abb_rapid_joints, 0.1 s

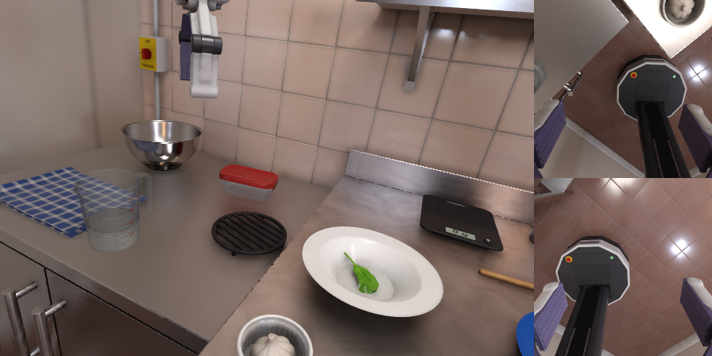R joints 149 0 96 0 -53 0, 564 -248 240, 0 0 -100, 0 -100 0, 96. L joints 154 0 89 0 -65 0, 564 248 316, 0 0 -100, 0 -100 0, 96. Torso joints 744. Camera 513 -129 377, 33 86 -39, 94 -32 11
T_ROB_R: MoveAbsJ [148.9,0.0,95.8,0.1,-52.8,-0.1], vmax, fine, tool0;
T_ROB_R: g_MoveTo 96.0;
T_ROB_L: MoveAbsJ [153.9,0.0,89.0,0.0,-64.7,0.0], vmax, fine, tool0;
T_ROB_L: g_MoveTo 96.0;
Set_torso [744.0];

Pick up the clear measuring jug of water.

T_ROB_R: MoveAbsJ [148.9,0.0,95.8,0.1,-52.9,-0.1], vmax, fine, tool0;
T_ROB_L: MoveAbsJ [153.9,0.0,88.9,0.0,-64.8,0.0], vmax, fine, tool0;
T_ROB_L: g_MoveTo 56.0;
